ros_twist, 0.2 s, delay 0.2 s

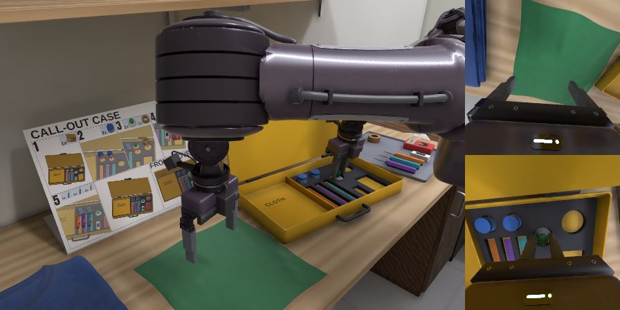R 420 -327 814, 15 -6 -99, -36 -93 0, 25. L 453 245 906, 0 0 -100, 0 -100 0, 110. Base. Camera 80 684 1365, 53 -72 -44, -80 -59 0

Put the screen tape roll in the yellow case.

right_twist: {linear: {x: -0.019, y: -0.048, z: 0.122}, angular: {x: 0.01, y: 0.00, z: 0.02}}
right_gripper: {position: 0.025}
left_twist: {linear: {x: 0.000, y: 0.000, z: 0.000}, angular: {x: 0.00, y: 0.00, z: 0.00}}
left_gripper: {position: 0.110}
cmd_vel: {linear: {x: 0.000, y: 0.000}, angular: {z: 0.00}}
